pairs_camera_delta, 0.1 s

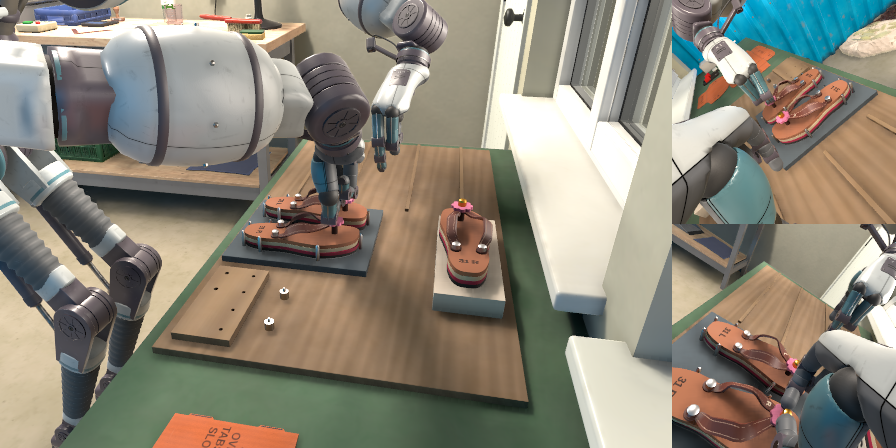R 0 -11 850, 0 88 47, 26 -45 85, 0, tips 24 42 133, 27 70 135, 9 56 80. L 102 -137 1035, 0 89 46, 35 -43 83, 47, tips 21 -12 154, 21 -104 155, 9 -54 93. Base. Camera 464, 0 -88 -47

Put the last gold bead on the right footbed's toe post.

R: position x=+0 y=+1 z=+0 grip=+3 thumb thumb_x=+1 thumb_y=-3 thumb_z=+0 index index_x=+0 index_y=+3 index_z=+0 middle middle_x=+0 middle_y=+0 middle_z=+0 | L: position x=+0 y=+0 z=+0 grip=+1 thumb thumb_x=+0 thumb_y=+0 thumb_z=+0 index index_x=+1 index_y=+0 index_z=+0 middle middle_x=+0 middle_y=+0 middle_z=+0 | base forward=+0 left=+0 turn_left=+0.0
